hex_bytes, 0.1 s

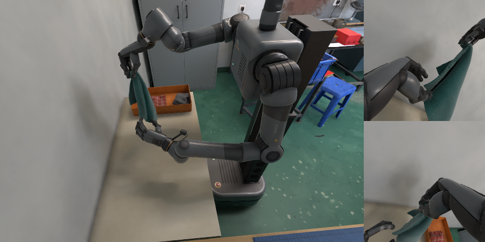R -219 359 622, -15 98 -13, -95 -11 30, 1, tips 16 36 124, 24 53 125, 6 55 125, -13 47 121. L -187 577 574, -39 -2 92, 85 38 37, 35, tips 17 -21 124, 26 -72 125, 6 -73 125, -15 -73 121. Base. Camera 780, -3 71 70, 100 4 0

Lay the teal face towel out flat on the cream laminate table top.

800800800800800800FFF8008008008008008008008008008008008007FC80484F800800800A38800800800800800800800800800800800800800800800
